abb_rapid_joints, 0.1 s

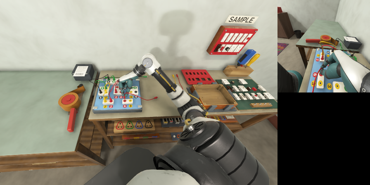R joints 21 45 115 89 -91 0, 427 -238 111, -32 37 -87, 75 66 0, 0, tips 14 37 125, 16 53 126, 7 44 67, -10 41 60, -21 40 54. Torso joints 284. Base. Head -38 46. Camera 95 -54 578, 48 -42 -77, -61 -79 5
MoveAbsJ [21.2,45.2,115.0,89.1,-90.8,0.4], vmax, fine, tool0;
g_MoveTo 0.0;
Set_thumb [13.9,37.2,125.4];
Set_index [16.3,53.0,126.0];
Set_middle [6.6,43.8,67.3];
Set_ring [-10.0,41.1,59.7];
Set_little [-21.4,40.3,54.0];
Set_torso [284.1];
Set_base [0.0,0.0,0.0];
Set_head [-37.9,46.2];

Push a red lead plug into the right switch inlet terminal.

MoveAbsJ [24.0,41.1,112.0,87.2,-97.8,2.8], vmax, fine, tool0;
Set_thumb [15.2,45.6,123.2];
Set_index [17.0,46.0,124.1];
Set_middle [6.6,43.8,66.9];
Set_ring [-10.2,41.9,58.9];
Set_little [-21.3,40.3,53.9];
Set_base [0.2,0.0,0.0];
